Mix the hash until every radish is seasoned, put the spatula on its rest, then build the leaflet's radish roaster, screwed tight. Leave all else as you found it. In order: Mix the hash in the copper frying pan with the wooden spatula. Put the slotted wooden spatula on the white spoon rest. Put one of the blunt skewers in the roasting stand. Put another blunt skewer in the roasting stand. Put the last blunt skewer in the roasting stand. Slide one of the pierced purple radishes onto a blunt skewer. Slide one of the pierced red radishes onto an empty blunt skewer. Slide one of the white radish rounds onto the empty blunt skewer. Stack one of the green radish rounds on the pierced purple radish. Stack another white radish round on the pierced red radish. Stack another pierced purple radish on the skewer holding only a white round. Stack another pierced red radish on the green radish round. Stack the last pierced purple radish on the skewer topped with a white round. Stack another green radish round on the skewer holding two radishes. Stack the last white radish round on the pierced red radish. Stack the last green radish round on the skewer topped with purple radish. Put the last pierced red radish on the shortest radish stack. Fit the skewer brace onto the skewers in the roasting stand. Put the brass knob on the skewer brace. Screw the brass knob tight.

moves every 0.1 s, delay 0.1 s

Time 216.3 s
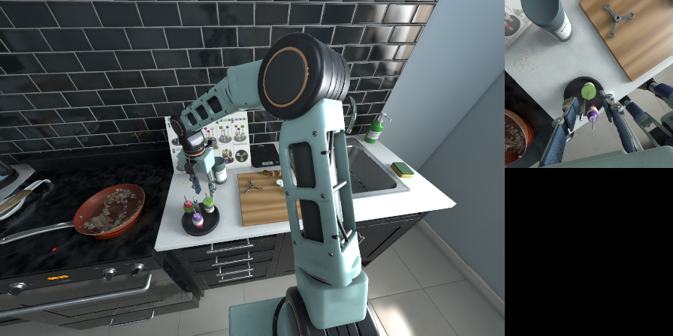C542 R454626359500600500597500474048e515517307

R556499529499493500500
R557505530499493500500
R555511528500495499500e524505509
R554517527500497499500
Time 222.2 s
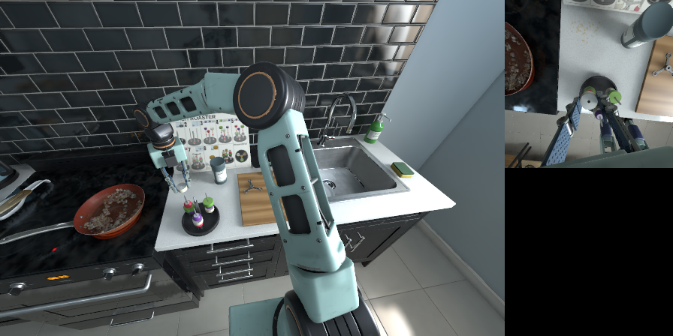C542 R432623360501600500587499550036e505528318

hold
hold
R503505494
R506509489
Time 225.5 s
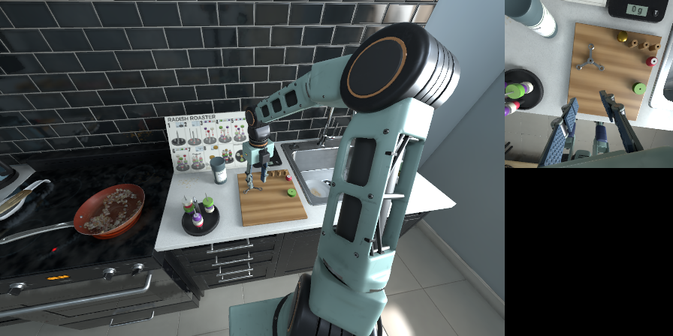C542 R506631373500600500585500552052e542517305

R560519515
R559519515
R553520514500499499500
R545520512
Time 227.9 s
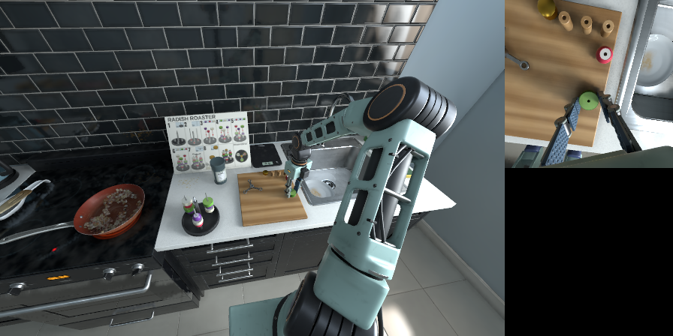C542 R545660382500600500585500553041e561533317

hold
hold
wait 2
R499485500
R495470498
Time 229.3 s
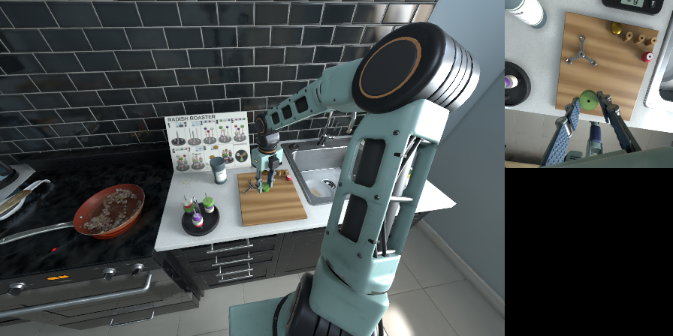C542 R508634369500600500584499554040e544517304

R443477478
R443478478e481494494
R442482478500499501500e482497498
R441488477
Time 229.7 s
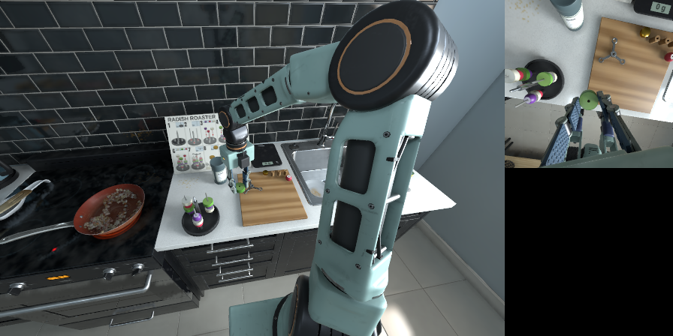C542 R483624360501600500584499555040e534513300

R439495477499499501500
R439500477499498501500
R444503479
R452502482
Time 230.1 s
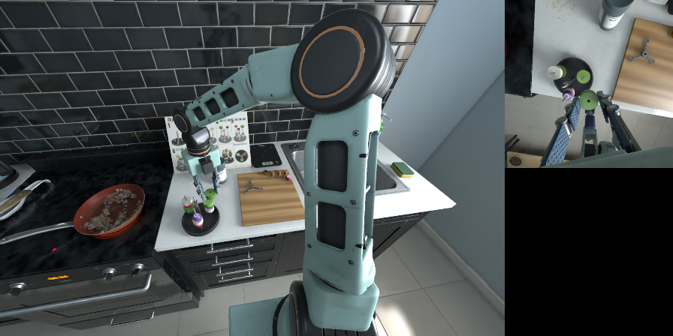C542 R457622350501600500582500557040e523514303

R464501486
R477501491
R489501496
Re501502503
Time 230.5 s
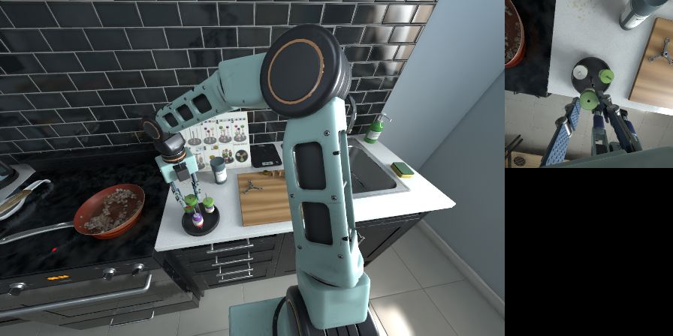C542 R443623345500600500582500557040e515517306

hold
hold
hold
hold
R505504494
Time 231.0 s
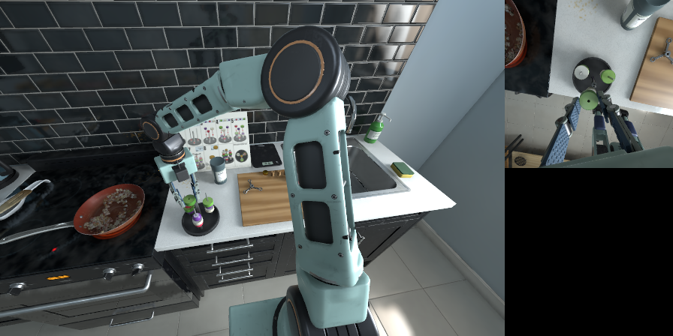C542 R443623345500600500582500557040e515517307

R509508490
R509510490
R505510494
R502513498
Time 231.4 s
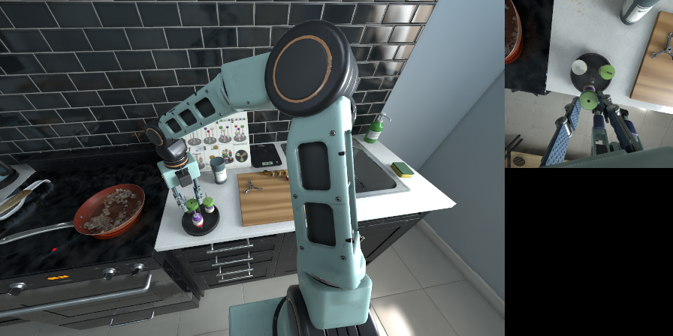C542 R446626342500600500582500557040e516516305

R501515499
R500518499
R500520499
R500517500
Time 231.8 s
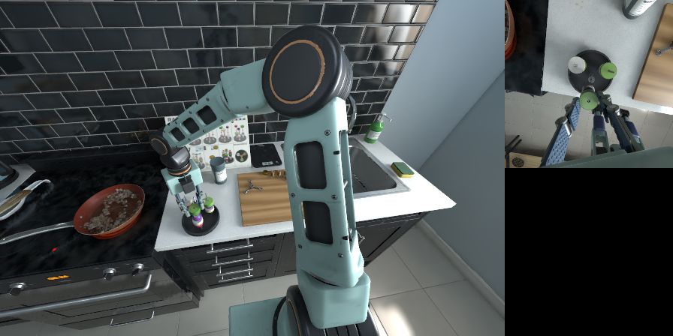C542 R446632341500600500582500557040e515518307

R500512500501500500511
R500506500
hold
hold
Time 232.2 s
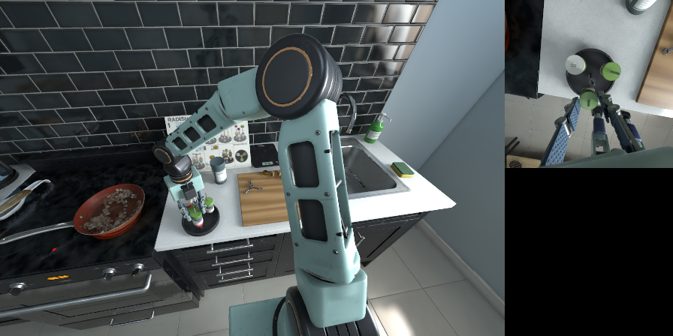C542 R446638341500600500582500557046e513519309

R500500500
hold
hold
R500485500
R502469501499500500489
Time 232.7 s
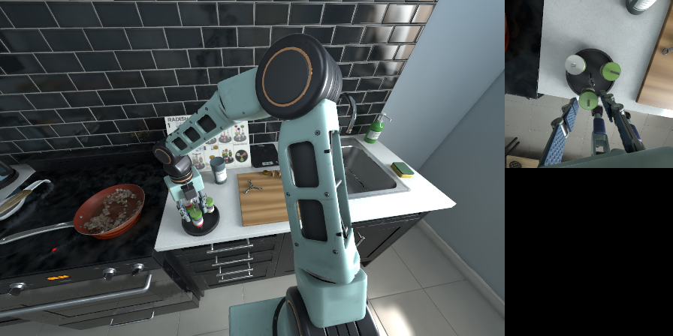C542 R446637341500600500582500557051e513519309

R514463509500504500500e516489486
R528468519500508500500
R542480529499512500500
R551492535499516499500
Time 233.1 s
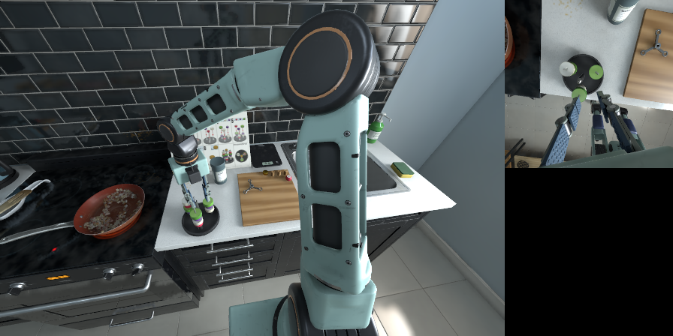C542 R454623346499600500587500550040e520514303

R554500537500517499500
R555502537500516500500
R555507537500513500500
R555512537500511499500e520508512
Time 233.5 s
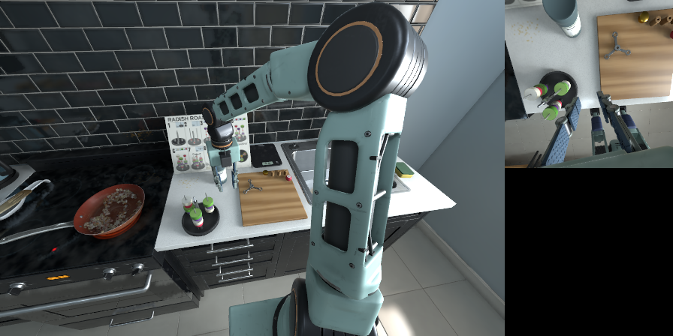C542 R478622362499600500596501528040e528513301

R554516537501509499500e521511516
R554517537501509500500
R554518537501509500500
R554518536500509499500
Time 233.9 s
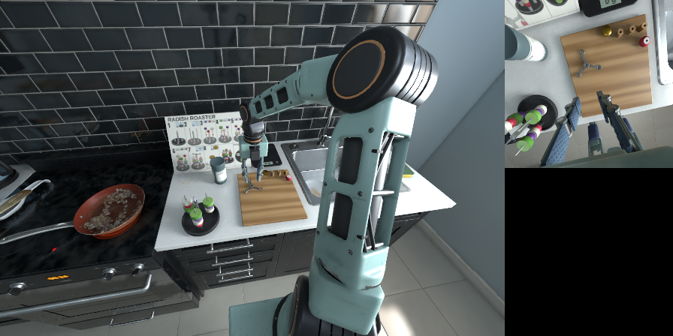C542 R502629377499600500599501514040e537517307

R553517535500509499500
R553517536501509499500
R553518536501509500500
R552518536501509500500e522526520
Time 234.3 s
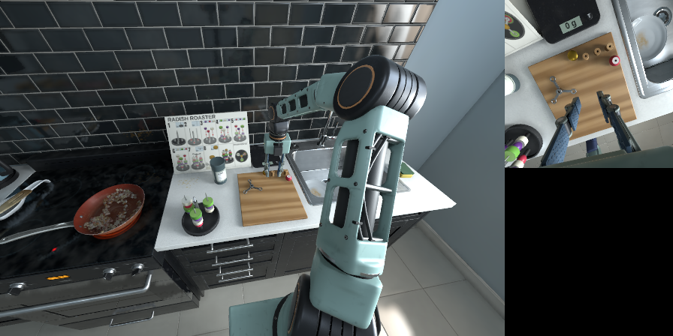C542 R525637392500600499600500500040e545526316

R548518533501508499500
R541518527501507499500
R524519517
R511518509501502500500
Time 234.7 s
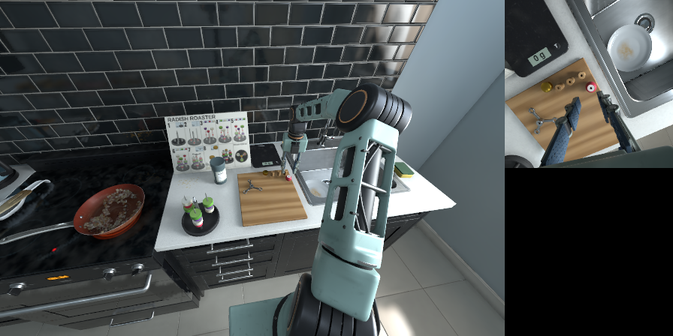C542 R545645405500600499599500489040e553538325

R503511504
hold
hold
hold
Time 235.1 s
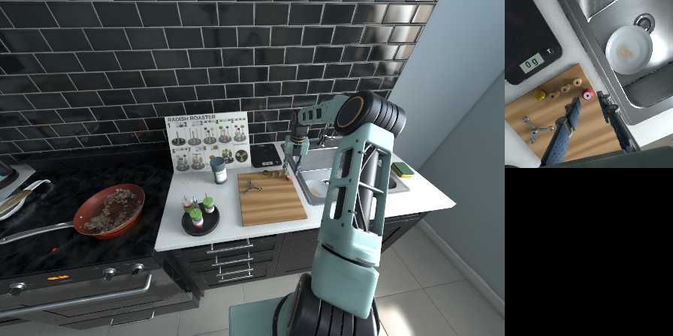C542 R546649406500600499599500488040e554542327

hold
R499507500
R498515500
R498519500
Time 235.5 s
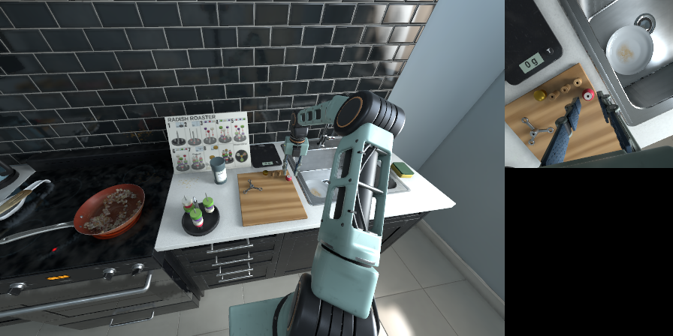C542 R546651406500600500599500488040e554542328

R499518501
R500515500
R500513500
R500507500
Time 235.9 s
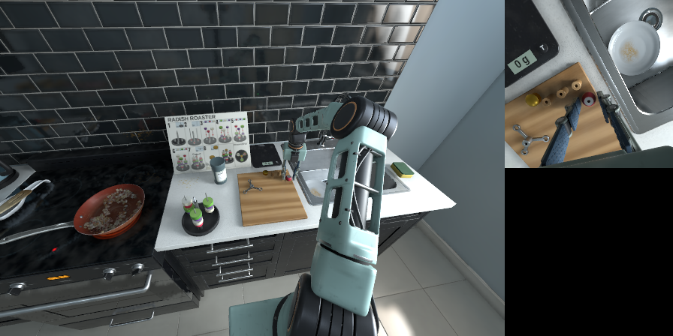C542 R545659406500600499599500488040e554545330

hold
hold
R500500500500500500484
R500500500
hold
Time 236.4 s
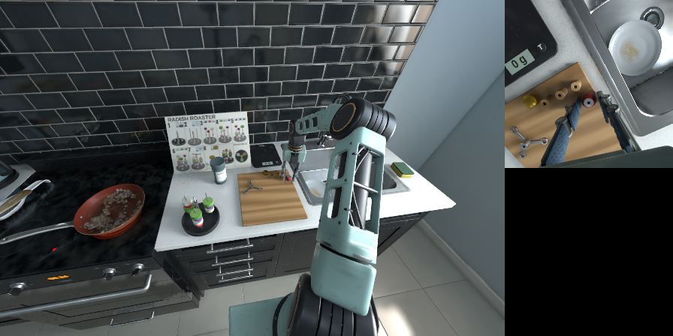C542 R545660406500600500599500488040e554546330

hold
hold
hold
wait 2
R500486500
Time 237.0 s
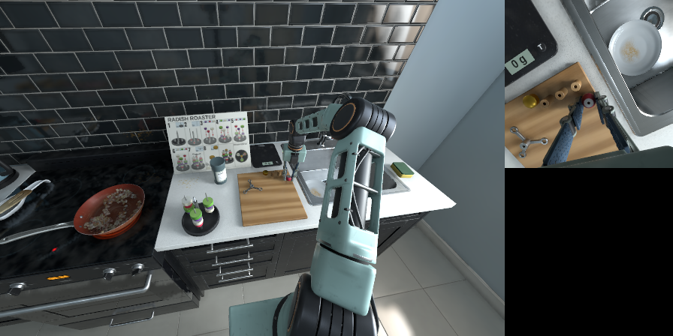C542 R545660406500600500599500488027e554546330

R496473498
R481467490e493478486
R464469481500501500500e486473484
R452473476500502499500e480471483
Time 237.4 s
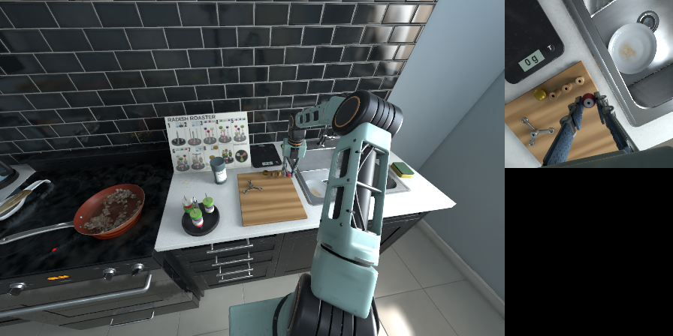C542 R542651405499600500599501488027e553540327

R448477474499502500500
R447480474499502500500
R448480474
R448479473499502501500
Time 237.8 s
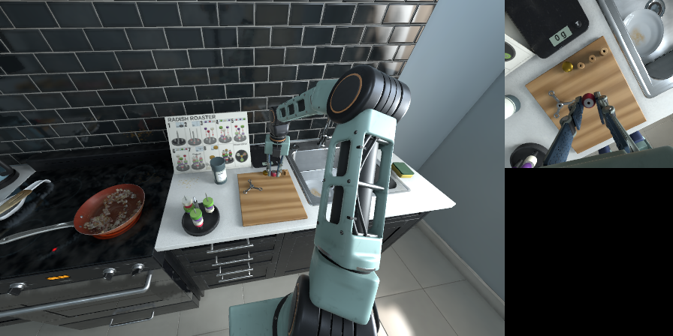C542 R521640394500600501599500485027e543528319

R448479473499502501500
R447479474499502500500
R447479473499502500500e480489487
R448480473e483491488
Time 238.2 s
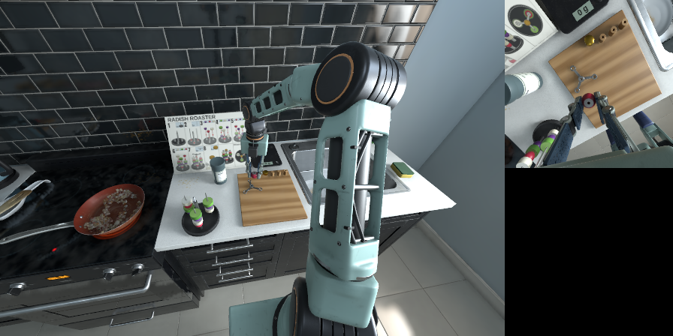C542 R498631383500600500598500482027e532520312

R448481473500502501500
R446485473500503501500
R447492473499503500500
R452497476499504500500
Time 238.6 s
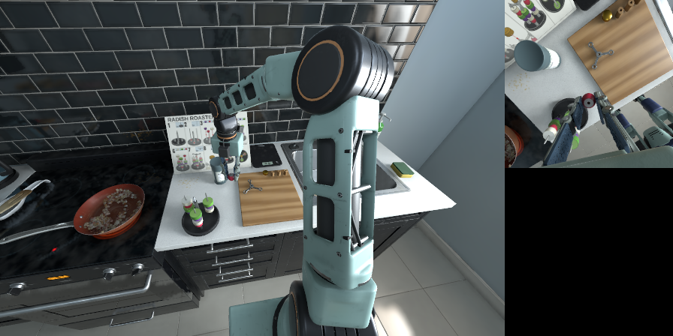C542 R475623372500600501598500479027e524517307

R459501480500504501500
R469502485
R479502489500501501500
R490501495
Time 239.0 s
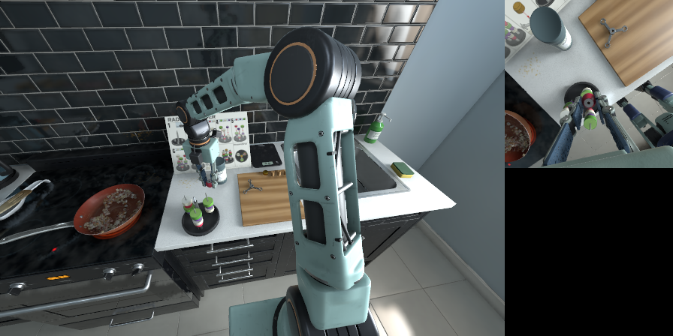C542 R457622363500600501597500474027e515517307

hold
hold
hold
hold
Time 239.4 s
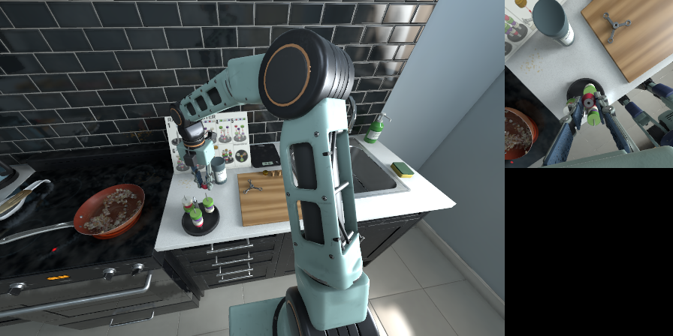C542 R454623361500600500596500474027e514517307

R499506496
R499511492
R499513493
R499512497
